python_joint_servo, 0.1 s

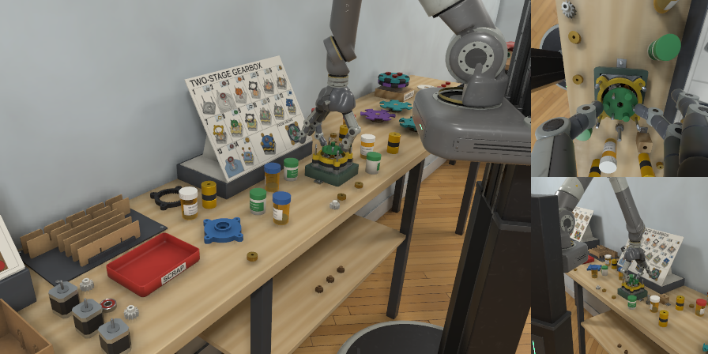R joints 14 35 -30 132 37 28 -58, 349 -253 110, -1 1 -100, 86 -50 -1, 52, tips 0 -40 176, 30 94 176, 0 36 178, -30 108 171. Torso joints 893. Base. Camera 363 1117 647, 13 -89 -44, -99 -15 1
arm.servo_j([0.236, 0.612, -0.525, 2.299, 0.653, 0.492, -1.014])
arm.gripper.move(0.052)
arm.move_thumb(0.000, -0.040, 0.176)
arm.move_index(0.030, 0.094, 0.176)
arm.move_middle(0.000, 0.036, 0.178)
arm.move_ring(-0.030, 0.108, 0.171)
torso.move(0.893)
base.move(0.000, 0.000, 0.000)

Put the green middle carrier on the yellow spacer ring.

arm.servo_j([0.244, 0.617, -0.517, 2.298, 0.662, 0.485, -1.018])
arm.gripper.move(0.038)
arm.move_thumb(0.000, -0.028, 0.173)
arm.move_middle(0.000, 0.018, 0.174)
arm.move_ring(-0.030, 0.108, 0.170)
